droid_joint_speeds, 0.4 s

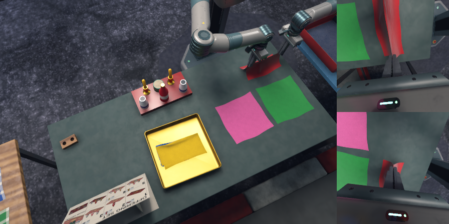R joints 94 32 -101 119 -91 81 -3, 505 -111 102, 0 0 -100, -100 1 0, 2. L joints 79 31 -81 118 83 -97 -5, 508 104 102, -1 0 -100, -100 1 1, 2. Torso joints 678. Base. Camera 1063 -849 1274, -38 13 -92, 41 91 -4

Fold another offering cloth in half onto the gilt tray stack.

[0.07, -0.05, 0.07, -0.36, 0.15, 0.08, -0.32, 0.98, 0.12, -0.07, 0.06, -0.37, 0.08, -0.05, -0.29, 0.98, 0.004, 0.000, 0.000, 0.000]
